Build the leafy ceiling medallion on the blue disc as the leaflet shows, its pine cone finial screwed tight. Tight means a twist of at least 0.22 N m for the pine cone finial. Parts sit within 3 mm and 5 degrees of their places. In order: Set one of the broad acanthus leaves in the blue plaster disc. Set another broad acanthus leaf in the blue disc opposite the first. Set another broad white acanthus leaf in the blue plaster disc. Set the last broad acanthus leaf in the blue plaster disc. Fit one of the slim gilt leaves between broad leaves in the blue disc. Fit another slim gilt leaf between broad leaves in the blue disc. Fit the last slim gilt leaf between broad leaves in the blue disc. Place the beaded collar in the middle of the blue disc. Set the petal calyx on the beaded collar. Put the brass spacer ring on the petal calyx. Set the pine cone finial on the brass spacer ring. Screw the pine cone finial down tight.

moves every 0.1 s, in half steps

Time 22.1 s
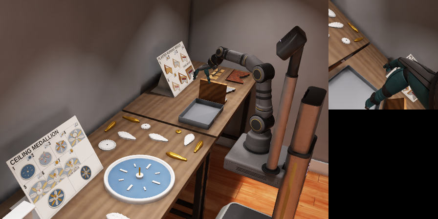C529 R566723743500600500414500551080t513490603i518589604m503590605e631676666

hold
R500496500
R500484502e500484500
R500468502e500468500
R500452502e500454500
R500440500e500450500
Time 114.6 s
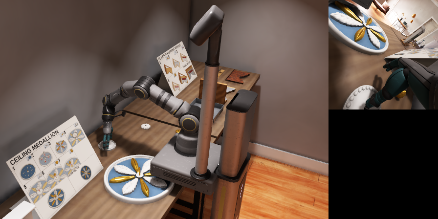C529 R437774650500600500487500401080t513490603i518589604m503590605e485684629

R474524587502518500500
R482524558500514500500
R491516529
hold
hold
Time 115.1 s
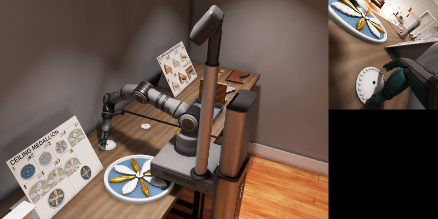C529 R434778660500600500479500402080t513490603i518589604m503590605e485694637

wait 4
Rt500498500i500502499m500501500
Rt500493497i500509496m500505498
Rt500486493i500512493m500513493
Rt500483488i500518487m500515490
Rt498486489i500514489m500515488
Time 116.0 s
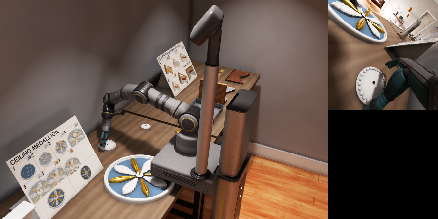C529 R434778660500600500479500402080t513477596i518603597m503602598e485694637

Rt500491493i500511491m500510492
Ri500505495m500506495
Rt501497497
Rt501500499i500496502m500499501
R500502500500496500500t500507505i500490507m500493506
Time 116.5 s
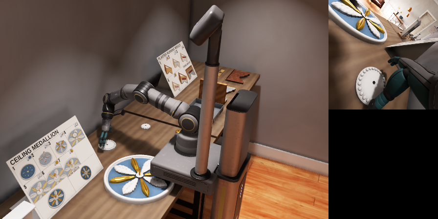C529 R434778660500600500479500402080t513469590i518608591m503609592e485694637

R500508500500490500500t500512509i500489509m500488509
R500512498500484500500t500510507i500495504m500494504
R500512498500482500500t500502501i500500499m500499500
R500516498500486500500t500495497i500498502m500497502
R500520500t500498499i500496503m500496504
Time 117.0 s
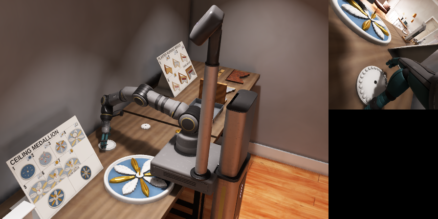C529 R434781660500600500490500401080t513476595i518601598m503601598e484698638

R502526500t500501501i500496503m500496503
R500530502t500503502i500492504m500495503
R500528500t500504502i500493504m500494503
R500522500t500504502
Rt500505503i500495503m500495503
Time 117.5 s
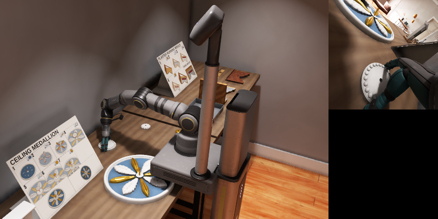C529 R434786660500600500490500400080t513481598i518592603m503594603e483703639

Rt500504502i500499500m500495502
Rt500504502
R500506502502500500500t500504502m500494501
Rt500499499
hold
Rt500499499m500495502
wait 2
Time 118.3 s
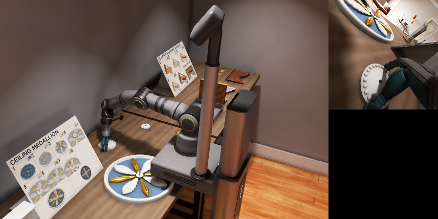C529 R434786660499600499490499400080t513482599i518590604m503593604e484703639

hold
Rm500494501
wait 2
Rm500495502
hold
Rt500504502i500497501m500499500
Rt500510503i500493502m500497500
Rt500516505i500489503m500494501
Rt500516504i500488503m500492501
Rt500514504i499487504
R502506502m500495501
Ri499488503
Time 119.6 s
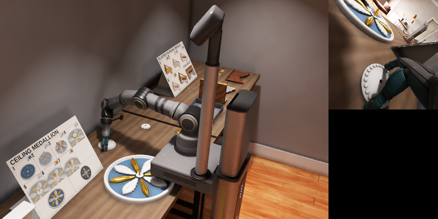C529 R434786660499600499490499400080t512486601i518589604m504590603e483703639

R502504500i499487503
R505492495
R508478485
R523466457
R538456427500498500500i499485504
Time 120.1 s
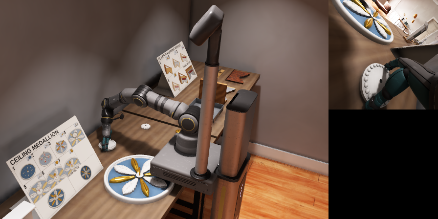C529 R435783657499600500490500400080t513487602i518589604m503588604e483697636

R552456403500496500500
R556458394t501511503
R558462392500496498500
R558464390498496498500
R558464390498496498500
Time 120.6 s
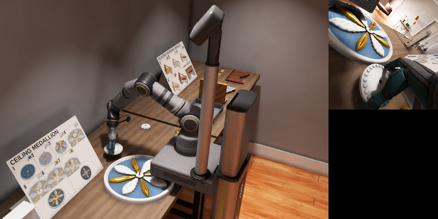C529 R447775635499600501493501400080t513485601i518588605m503587604e488675622

R558464392498496500500
R558464392500496500500
R556466394500496500500
R555466396500496498500
R550468405498496498500t499512502m500501500
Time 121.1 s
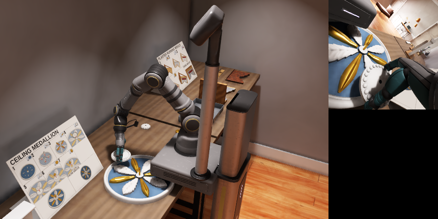C529 R459768611499600501495501400080t513485602i518588605m503587604e500660611

R541474424
R529482448498498500500
R515490472t499510502i499486503m500498500
hold
hold
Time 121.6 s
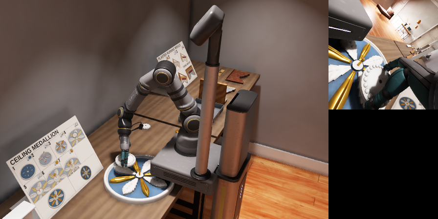C529 R465764599499600500497500400080t513490603i517581607m503588604e507655607

R500498502t500515503i500491501m500495502
Ri500498499
Rt500492499i501513497m500496500
Rt500493500i501513497m500496500
Rt500499499i501512497m500496499
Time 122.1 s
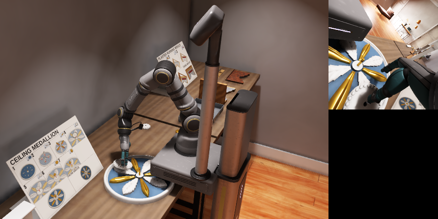C529 R465764599500600500497500400072t512495605i517577608m503582605e507655607

Rt500504500i500506498m500495500 B493500500
Ri500504498m500495500 B500500500
Rt500503499i500504498m500495500
Rt500504500i500508498m500495500
Rt500504500m500495500
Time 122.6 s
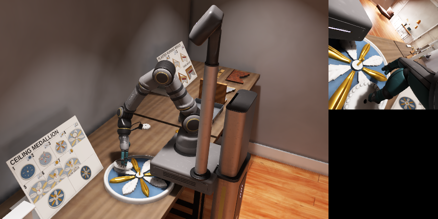C529 R464764600500600500497500400064t512501604i517580607m503575605e507655607

Rt500505500m500495500
Rm500495500
Rt500504500m500495500
Rt500505500m500495500
Rm500495500
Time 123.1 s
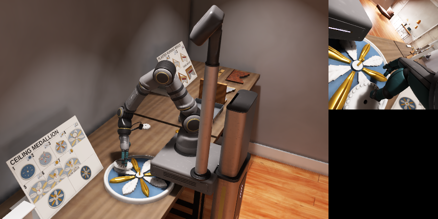C529 R465764599500600500497500400058t513507605i517587605m504567605e507655607

Rt500504500m500495500
Rt500504500m500495500
Rt500504500m500495500
Rt500504500m500495500
Rt500503500m500495500
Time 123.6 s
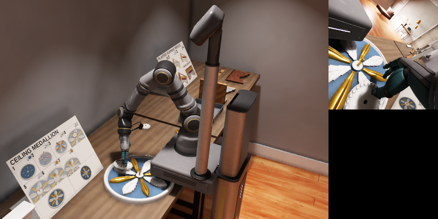C529 R465764599500600500497500400048t513512605i517587605m504560605e507655607

Rt500503500m500495500
Rt500503500m500495500
Rt500503500m500495500
Rt500503500m500495500
Rt500503500m500495500
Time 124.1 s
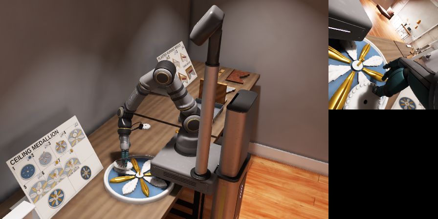C529 R465764599500600500497500400041t513516605i517587605m504552605e507655607

Rt500503500m500495500
Rt500503500m500495500
Rt500503500m500495500
Rt500504500m500495500
Rm500495500
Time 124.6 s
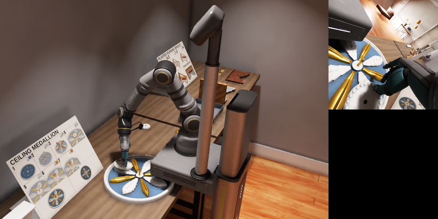C529 R465764599500600500497500400033t513520605i517587605m504545606e507655607

Rt500504500
Rt500504500
hold
Rt500503500
Rt500504500
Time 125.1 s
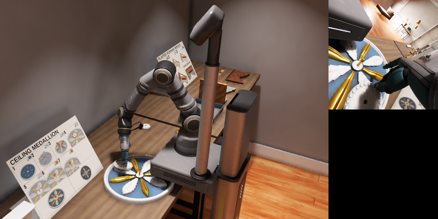C529 R465764599500600500497500400026t513526605i517587605m504542606e507655607

Rt500504500
Rt500504500
Rt500504500
Rt500504500
Rt500504500
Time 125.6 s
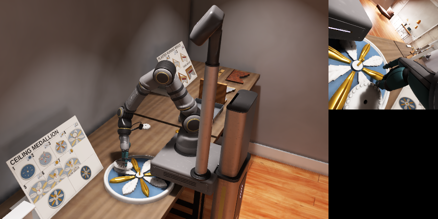C529 R465764599500600500497500400020t513532605i517587605m504542606e507655607

Rt500504500
Rt499504500
Rt500503499i500498501m500499499
Rt501509496i500493502m500497498
Rt500502500i500498500m500500499
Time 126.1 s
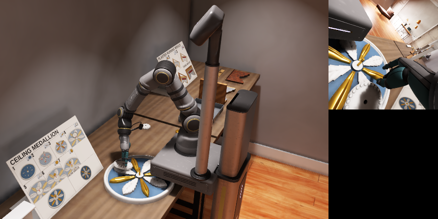C529 R465764599500600500497500400011t514538603i517583606m504541605e507655607

Ri500498499m500501500
Ri500500499
Ri500501499
Ri500503498
Ri500503498
Ri500505498
Rt500506498i500504499m500498499
Rt499500500i501506498m500499500
Ri501503498
hold
Ri500502499
hold
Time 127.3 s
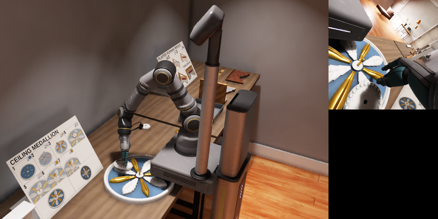C529 R465764599500600500497500400011t513537605i518579607m503542605e507655607

hold
Rt500503499i500506499
Rt500509496i500502499m500497498
Rt501515494i500496501m500495498
Rt501514493i500493501m500494497
Rt500505498i500498501m500497499
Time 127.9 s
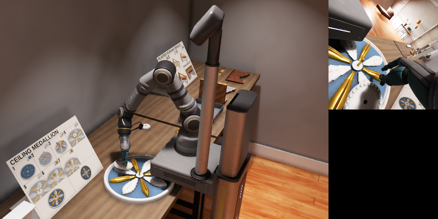C529 R465764599500600500497500400000t515550599i518577607m503538603e507655607

Rt498488504i500507498m500503501
Ri500504498
Rm500504502
Ri500498499
Ri500497499
Ri500496500
Rt499498501i500495500
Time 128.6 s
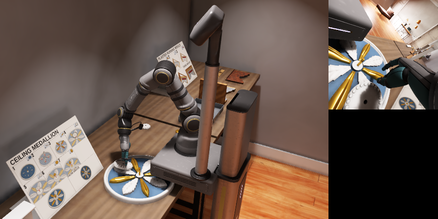C529 R465764599500600500497500400008t514539604i518578605m503541605e507655607

Ri500494500
Ri500495500
Ri500495500
Ri500494500
hold
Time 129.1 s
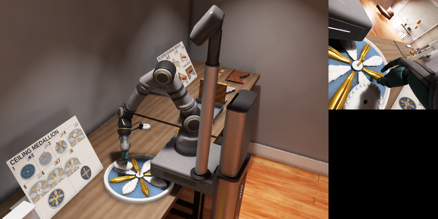C529 R465764599500600500497500400005t514538604i517570605m503541605e507655607

Ri500495500
Ri500495500
Ri500495500 B497500500
Ri500495500 B488500500
Ri500495500 B473500500
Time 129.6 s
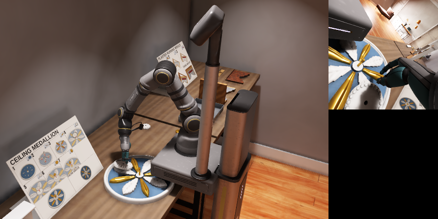C529 R466764599500600500497500400001t513538604i517562605m503541605e509655606

Ri500495500 B459500500
Ri500495500 B448500500
Ri500495500 B442500501
Ri500495500 B439500501
Ri500495500 B442500500
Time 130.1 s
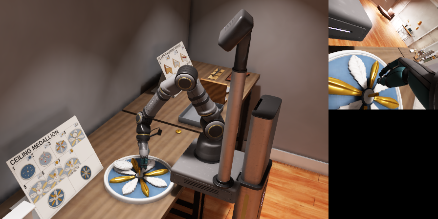C529 R491764586500600500497500400000t514538604i517555605m503541605e533655594

Ri500495500 B448500500
Ri500495500 B458499500
Ri500495500 B471499500
Ri500495500 B487500500
Ri500495500
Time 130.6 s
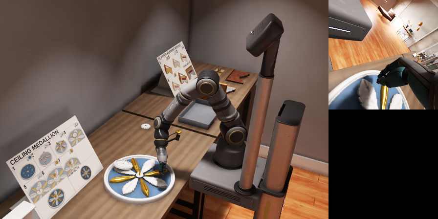C529 R509764577499600500497500400000t514538604i517548606m503541605e550655585

Ri500494500
Rt499502499i500497499m500499500
Rt500504499i500497499
Rt500503499i500498498
Rt500502500m500501500
Rt500501500m500501500
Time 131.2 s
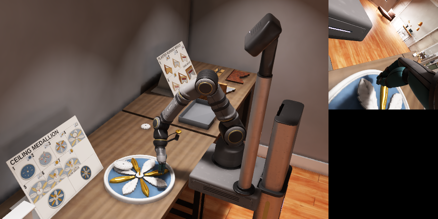C529 R508764577500600500497500400000t513535605i518543606m503541605e550655585

hold
Rt500502499
hold
Rt500503499
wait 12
Ri500501500
hold
Ri501503501
R497498504500504500500t500496501i501509502m500506502
R493498507500510500500t500474502i501530502m499529503
R486496512498520500500t500455497i500547495m500547498
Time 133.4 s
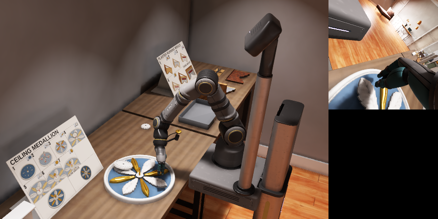C529 R507764578500600500493500400022t513523607i518558609m503557608e550655586

R477494519498532500500t500452493i499547492m500545495
R470492523500538500500t500465491i499533490m501529493
R465490527500542500500t500482493i500515493m501516494
R463492528500542500500i500507495
R461492528500542500500
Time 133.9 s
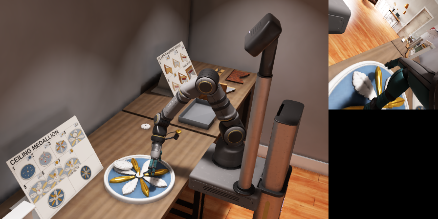C529 R500762583500600500465500406080t513481599i518596601m504598601e551655587

R459494530500542500500t501499499
R458494532500542500500t500499500i500502499
R456496533498544500500t501499500
R454498535496542497500t499500500
R454498535493542495500
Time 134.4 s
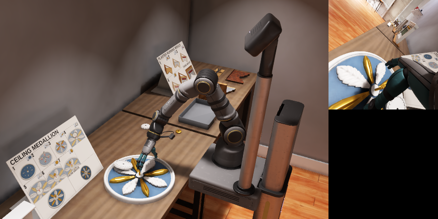C529 R491761590501600498437500422080t513481598i518598599m504598600e549655588

R453500537491542494500t499500500
R453500537491542494500
R451500537491542494500
R451498537490542496500
R453500537490544496500
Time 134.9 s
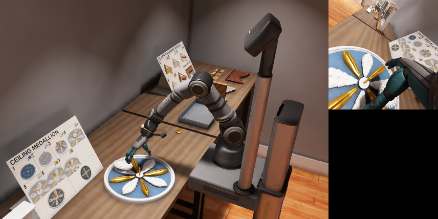C529 R480761597504599490416498446080t512481599i518598599m504598600e544659589

R455500537490544496500
R456500535490542498500
R456502533490542498500
R458506532490542500500
R460512532490542500500
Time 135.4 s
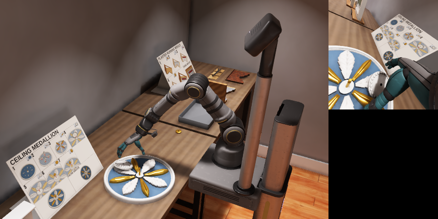C529 R470762604501598482403497476080t512481599i518598599m504598600e541662590

R465518531490542500500
R467522529490542500500
R469524527489542502500
R472526522489542502500
R481526517489542504500
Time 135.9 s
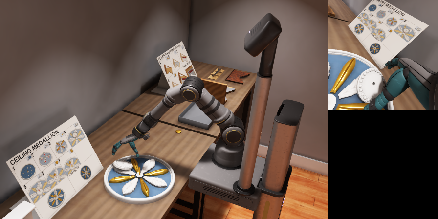C529 R463767610493596474400495509080t512481599i518598599m504598600e536666592

R490524511489542504500
R497520506491542505500
R502516502491538505500
R502510500493532503500
R502504502495520503500
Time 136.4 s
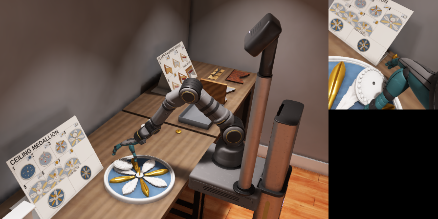C529 R462771611482594471407494537080t512481599i518598599m504598600e535667591

R502500502498510502500
hold
hold
R500502500i500499500
R497514495
R495528491e480522485
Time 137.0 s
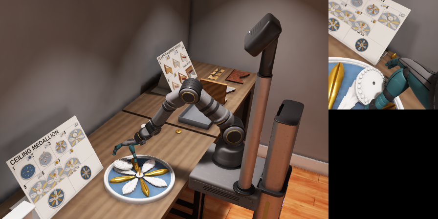C529 R462772610481594471408494539080t512481599i518597599m504598600e534668590

R494536489
R493534491t500502501i500498502m500497502
R495526493t500505502i500496503m500495503
R497518495i500495503
R498510498i500492504m500495503
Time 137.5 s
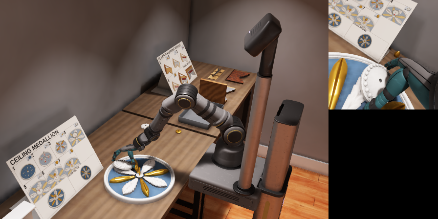C529 R461778608481594471408494539080t512484600i517594602m504594603e530673587

Rt500502501i500493503m500495502
Ri500498501m500495502
Rt500497499m500495501
Rm500496501
Rt500502501i500497501m500498500
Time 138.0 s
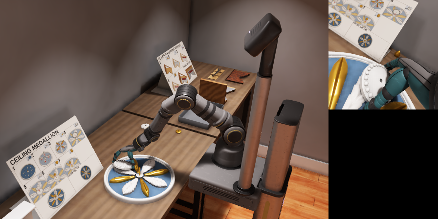C529 R460779608481594471408493539080t512483600i518592603m504589605e530673587

Rt500509503i500493502m500497500
Rt500516504i500489503m500495501
Rt500516504i500488503m500493501
Rt500513503m500492501
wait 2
R500496500
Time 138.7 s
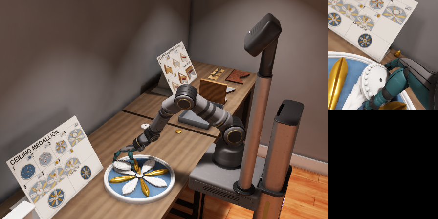C529 R461779608481594471408494539080t513487602i518590604m504588605e530673587

R498490498502500498500
R498480498507500495500
R499470496516500490500
R503464492523498485500
R508458487530494480500
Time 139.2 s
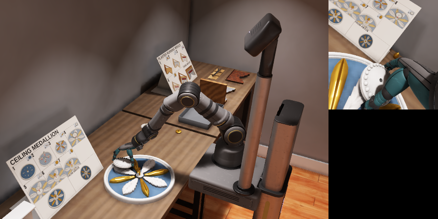C529 R461774607488597480408496538080t513487602i518590604m503588605e533669585

R520454479534488479500
R533454471533482481500
R551462460526474488500
R563474451517468493500t499512502i498488503m501492501
R571486447509464495500
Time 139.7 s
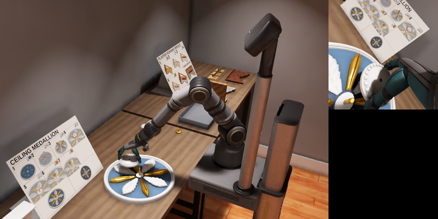C529 R470766600499600500402499521080t513488602i518590604m504588605e543660579

R571494447502464498500
R562500455500468498500
R546504467498476500500
R528504480498486500500
hold
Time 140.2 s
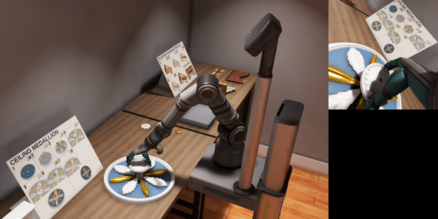C529 R481766591500600500400500502080t513488602i518590604m504588605e550656576

R504500499500498498500
Rt498511502i499487504
hold
hold
R500502502500500502500
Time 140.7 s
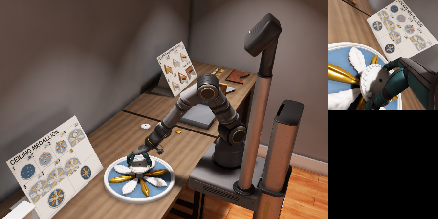C529 R481766591500600500400500501080t512487602i518590604m504588605e550656576

R500506502
R500510502e488510484
R500512502
R500514502
R502514502
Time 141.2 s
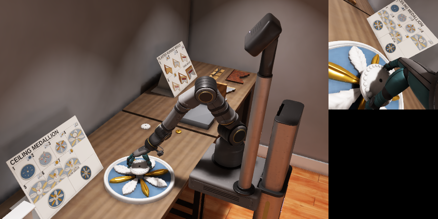C529 R481769592500600500400500501080t512487602i518590604m504588605e548658574

hold
hold
R500500502
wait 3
R502510502
R502520502
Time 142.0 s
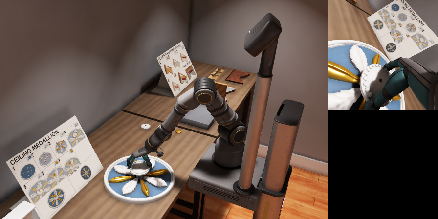C529 R481770592500600500400500501080t512487602i518590604m504588605e546659573

R500530502
R500532502
R500534502
R500530502
R502524502
